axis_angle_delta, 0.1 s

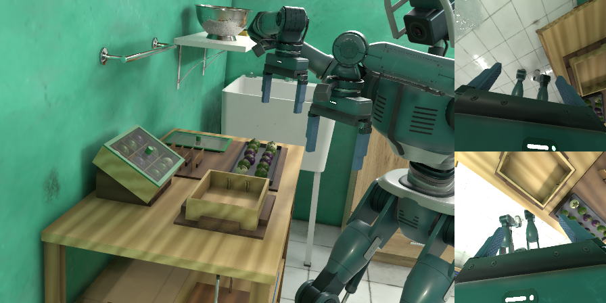R 367 -197 1057, 0 0 -100, 0 -100 0, 110. L 509 107 1030, 0 0 -100, 0 -100 0, 110. Base. Camera 1286 725 1318, -61 -74 -30, -79 61 9

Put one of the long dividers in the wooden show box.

right position: 0.2 -0.8 -0.5; rotation: 0.00 0.00 -1.00 3.0; gripper: 7.0
left position: 0.0 0.1 0.0
base: 0.0 0.0 0.0
